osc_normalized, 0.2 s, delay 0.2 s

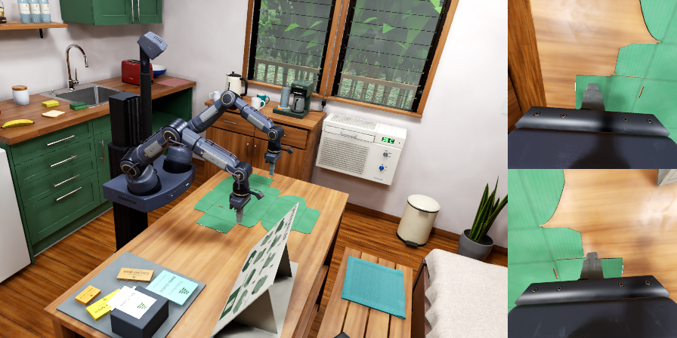R 614 -222 44, 3 0 -100, -1 -100 0, 0. L 587 239 59, 3 0 -100, -1 -100 0, 0. Base. Camera 1082 -1385 899, -31 84 -44, 92 39 10

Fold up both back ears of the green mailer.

[0.004, 0.002, -0.026, 0.000, 0.000, 0.000, 1.00, 0.081, -0.044, -0.114, 0.000, 0.000, 0.000, 0.99, 0.000, 0.000, 0.000]
